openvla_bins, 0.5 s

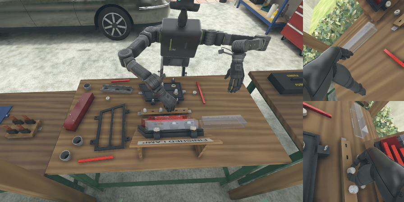R 108 47 917, 1 63 77, 89 36 -30, 6, tips 15 31 124, 16 61 125, 6 44 71, -10 40 63, -21 40 57. L 476 -106 918, 0 63 78, 11 -77 63, 96, tips 15 12 123, 21 -106 124, 4 -106 125, -13 -107 122, -28 -104 102. Base. Camera 783, -1 -63 -77

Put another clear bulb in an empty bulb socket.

131 91 127 128 128 128 0 128 129 127 128 127 128 128 128 125 128 128 124 128 128 125 128 128 128 128 128 128 255 128 128 128 128 128 128 128 128 128 128 128 128 128 128 128 128 128 128
